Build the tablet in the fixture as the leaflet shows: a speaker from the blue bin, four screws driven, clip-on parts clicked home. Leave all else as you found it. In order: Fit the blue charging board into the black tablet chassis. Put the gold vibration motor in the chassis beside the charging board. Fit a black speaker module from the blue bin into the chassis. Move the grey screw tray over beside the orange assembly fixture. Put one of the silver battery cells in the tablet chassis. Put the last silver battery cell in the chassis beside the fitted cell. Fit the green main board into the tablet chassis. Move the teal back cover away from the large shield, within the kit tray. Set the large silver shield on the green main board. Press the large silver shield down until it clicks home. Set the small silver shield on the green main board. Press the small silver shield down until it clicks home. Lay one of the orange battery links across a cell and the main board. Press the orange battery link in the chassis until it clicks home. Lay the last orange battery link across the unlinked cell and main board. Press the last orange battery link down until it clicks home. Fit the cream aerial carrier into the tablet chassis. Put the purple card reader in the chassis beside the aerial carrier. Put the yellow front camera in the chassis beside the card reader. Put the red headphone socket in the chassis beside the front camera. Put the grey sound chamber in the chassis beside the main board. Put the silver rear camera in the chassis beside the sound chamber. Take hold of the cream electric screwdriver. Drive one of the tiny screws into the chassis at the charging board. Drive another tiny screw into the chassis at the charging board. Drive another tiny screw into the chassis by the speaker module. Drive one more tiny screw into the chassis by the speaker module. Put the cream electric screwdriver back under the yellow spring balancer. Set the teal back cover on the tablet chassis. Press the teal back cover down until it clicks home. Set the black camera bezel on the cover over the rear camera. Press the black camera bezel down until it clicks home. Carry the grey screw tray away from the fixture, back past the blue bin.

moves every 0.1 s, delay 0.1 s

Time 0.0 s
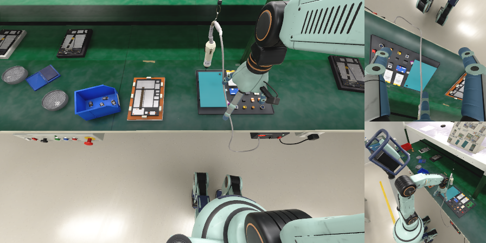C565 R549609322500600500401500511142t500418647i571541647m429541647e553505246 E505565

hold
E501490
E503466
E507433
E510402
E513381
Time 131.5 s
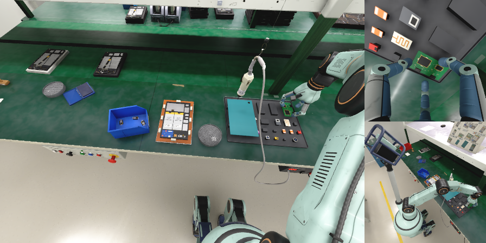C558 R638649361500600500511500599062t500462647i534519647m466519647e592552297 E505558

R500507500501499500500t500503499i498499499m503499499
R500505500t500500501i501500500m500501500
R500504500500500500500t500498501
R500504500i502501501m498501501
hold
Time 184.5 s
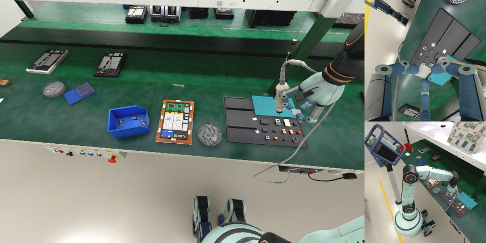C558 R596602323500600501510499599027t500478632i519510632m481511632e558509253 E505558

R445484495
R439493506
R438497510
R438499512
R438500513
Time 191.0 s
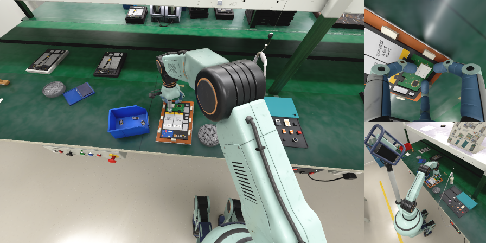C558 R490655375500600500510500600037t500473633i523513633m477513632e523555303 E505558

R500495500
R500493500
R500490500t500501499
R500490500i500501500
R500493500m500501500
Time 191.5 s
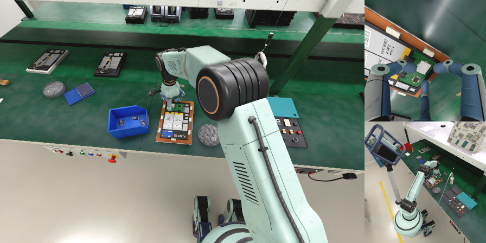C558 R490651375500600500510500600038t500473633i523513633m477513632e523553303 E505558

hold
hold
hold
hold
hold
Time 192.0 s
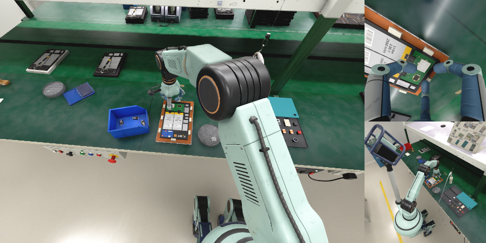C558 R490650375500600500510500600038t500473632i523513633m477514633e523552302 E505558

hold
hold
hold
hold
hold
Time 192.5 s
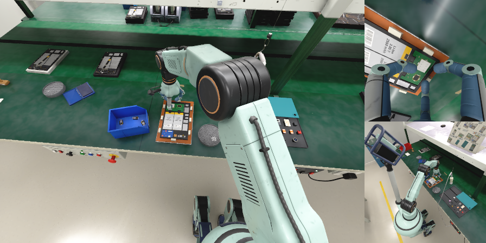C558 R490650375500600500510500600038t500473632i523513633m477514633e523552302 E505558

hold
hold
R501501499499487498500
R501503497498474496500
R500504497498470495500
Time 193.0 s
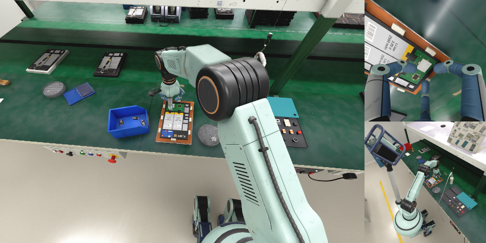C558 R490650374502600499497501600038t500473632i523514633m477514633e523553302 E505558

R500505497499471495500
R500506498499479496500
R501507499499490498500
R501506500500496499500
R500504500
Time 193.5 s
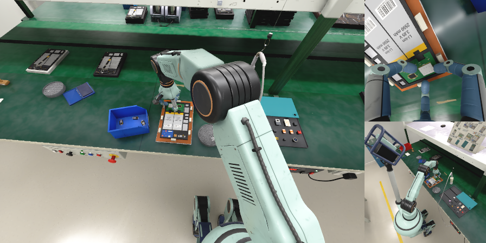C558 R490654373508600499460504592038t500473632i523514633m477514633e520555303 E505558

hold
R500501500500500500500
hold
R501500500
R502500500
hold
R501500500
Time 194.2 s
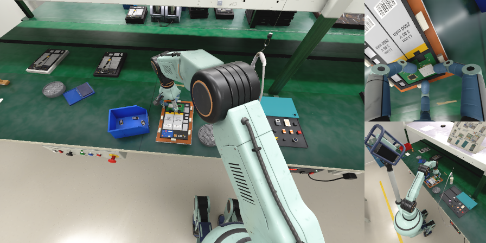C558 R491654373509600499460504591038t500473632i523513632m477514633e520555303 E505558

R501500500
R501500500
R501500500
hold
hold
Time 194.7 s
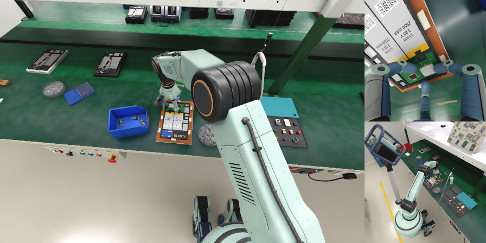C558 R491654373509600499460504591038t500473632i523513632m477514633e521555303 E505558

R500498500
R499496500500500501500
R498492500500500504500
R497490500501500506500
R497491500501500506500
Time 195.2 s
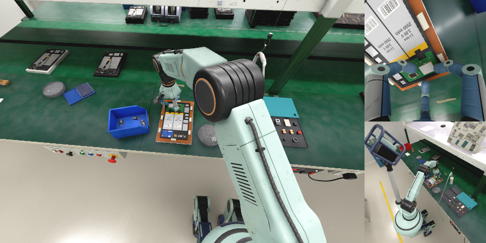C558 R491652373505600500460502592038t500473632i523514632m477514633e522554302 E505558

R497494500500500504500
R499497500
hold
hold
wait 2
R500503500t500512500i490494500m510494500
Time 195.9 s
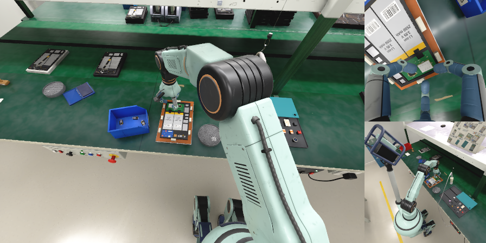C558 R490650373500600500460500592038t500473632i523514632m477514633e523551302 E505558

R500505500
Rt500510500i489494500m510494500
Rt500506500i495497500m505497500
Rt500501500i496498500m504497500
Rt500502500
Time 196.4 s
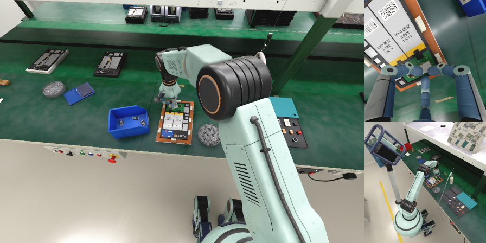C558 R490651373500600500460500592012t500487633i512507633m488507633e523552302 E505558

R500503500t500502498i493496496m507496496
R500505500t500502500i499499500m501500500
R500506500
R500506500
R500505500
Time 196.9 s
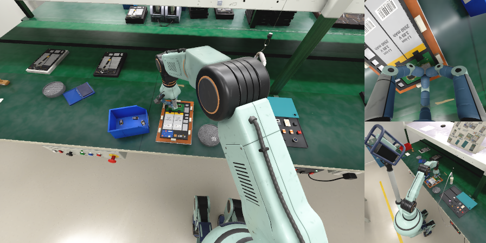C558 R490653373500600500460500592006t500489632i509505632m491505632e523552302 E505558

R500504501
R500504500
R500505500
R500505500
R500507500
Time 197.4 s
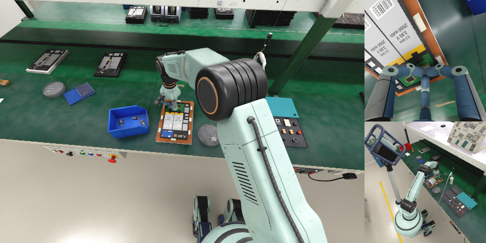C558 R490655373500600500460500592006t500489632i509505632m490506632e523554303 E505558

R500510500
R501512500i501501501
R501512499
Rt500499502i500501501m500500501
Rt500502499i496498498m504497498
R500511500t500505498i491495495m508495495
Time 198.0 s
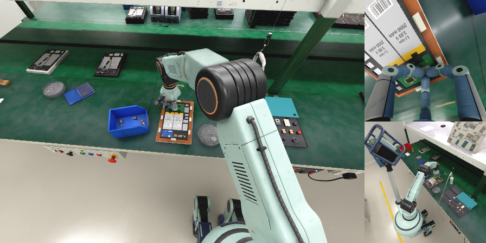C558 R489655374500600501460499592006t500489631i510506631m490506631e522554303 E505558

R500511500t500508495i488493491m512493491
Rt500506497i490495493m510494493
Ri491495494m509495494
Rt500504499i493497496m507495496
R500508500t500503499i494497497m506496497
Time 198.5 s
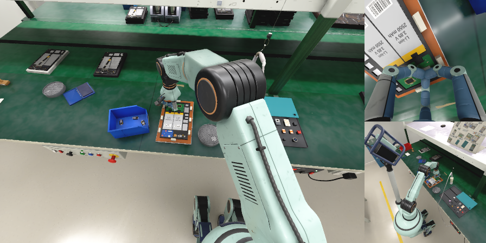C558 R489656374500600500460500592000t500492628i506503628m494504628e522554304 E505558

R500503500t500503500i495498498m505497498
R500497500t500502500
R500494500t500497501i500501500m499500500
R500492499t500488502i510507502m490506502
R500491499t500483503i516510504m484510503
R500491500t500485502i515509503m485509503
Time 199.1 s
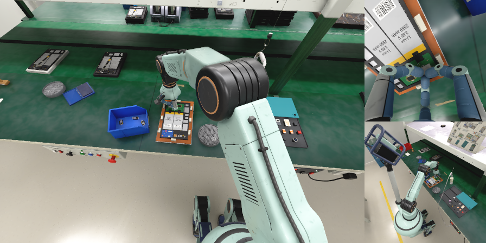C558 R490653373500600500460500592011t500484631i511506630m489506630e523553303 E505558

R500491501t500492501
R500492500
R500495500i502501500
hold
hold
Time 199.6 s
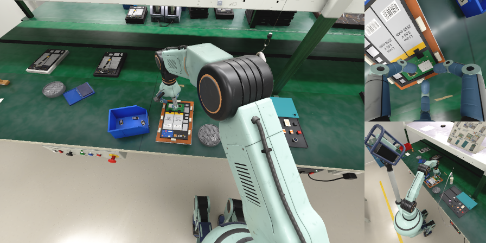C558 R490649373500600500460500592038t500473633i523513633m477514633e523551302 E505558

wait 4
R505488495500498500500t500503499i497499499m503498498
R513475490500496500500t500507497i491495496m509495495
R527468481500493500500t500504499i496498498m504497498
R539469472500489500500t500507497i492495495m509495496
R544469467500487500500t500497502i503502503m496502503
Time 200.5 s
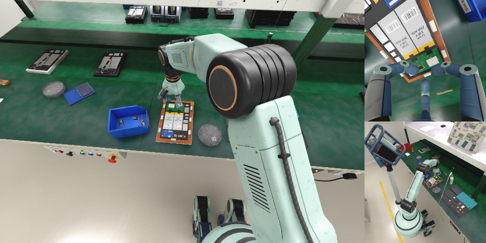C558 R496641368500600500454500589026t500478631i518510630m482510630e528541296 E505558

R545470466499487500500
R546470466499488500500
R546470467499488499500
R547469466499487499500
R546469466499487499500i501500500
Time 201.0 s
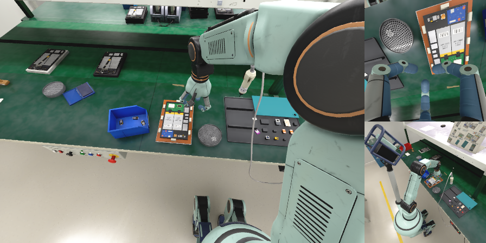C558 R520624350499600501435499576033t500475633i520512633m479512632e543520277 E505558

R547469466499487499500
R546470467499487499500
R546470466499487499500
R547470466499487499500
R549472467499488499500
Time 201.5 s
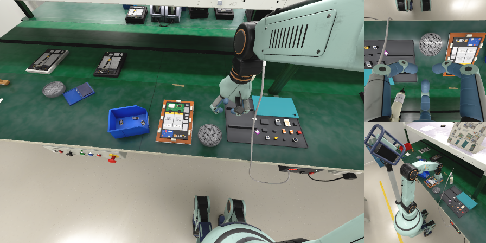C558 R544608331499600501418499558034t500475633i521512633m479512633e553508252 E505558

R550476468499488499500
R553481470499487499500
R556488474500487499500
R557502483500487499500
R555515496499487498500
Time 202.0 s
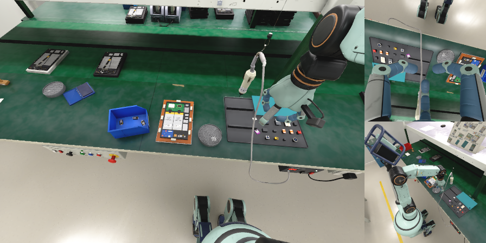C558 R572597314499600501407498537034t500475633i521512633m479512633e551505234 E505558

R542530516499487498500
R524542532499488499500
R511547541500488499500
R506548544501487499500
R504548544501487499500
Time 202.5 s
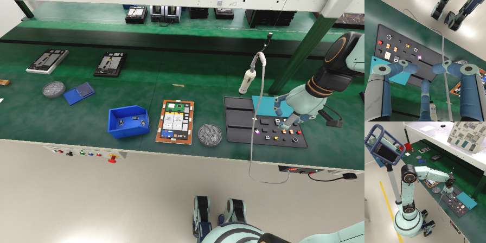C558 R590613322499600499401499514034t500475633i521512633m479512633e558509254 E505558

R503548545501487499500
R503548545501487499500
R502547543501488500500
R502542534501490500500
R501535524501492500500
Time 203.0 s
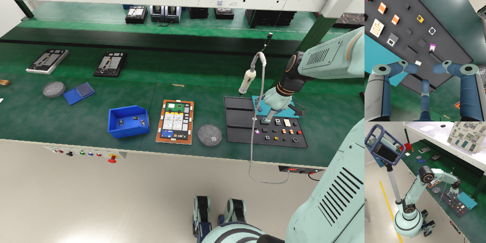C558 R592639346499600499401499490034t500475633i521512633m479512633e567525282 E505558

R500524513
R500516505
R500508501
hold
hold
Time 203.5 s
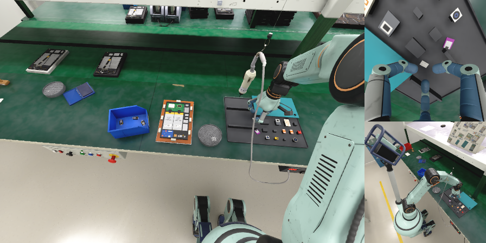C558 R593651352499600499402499483034t500475633i521512633m479512633e570533290 E505558

hold
hold
R501507501501502500500t500506500i495497500m504497500
R502514501501505500500
R501515501m504498500
R500512500t500501499i497499498m503499499
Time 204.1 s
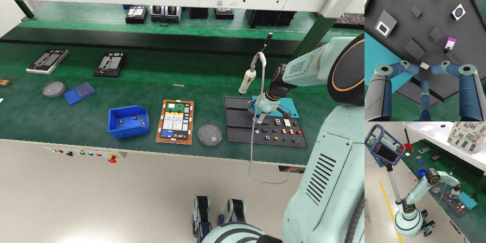C558 R593654353499600500401500486026t500479633i518510633m481511633e570534291 E505558

R500510500t500501500i499500500m502499500
R500509500t500500499i497498498m503498498
R500507500t500499500i500500501m500500501
R500504500t500500501
Rt500500501m499501501
